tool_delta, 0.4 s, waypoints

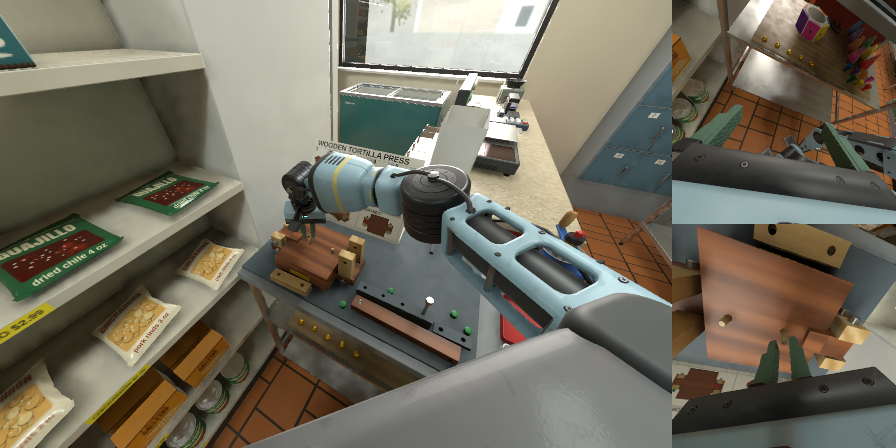R -84 482 502, -1 99 14, -100 0 -2, 15. L -240 643 -11, 42 67 61, 90 -20 -39, 110. Base. Head -17 41. Camera 1421, 0 66 75, 100 0 0

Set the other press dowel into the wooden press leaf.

R499501500500516500488 L500500500 B500500500
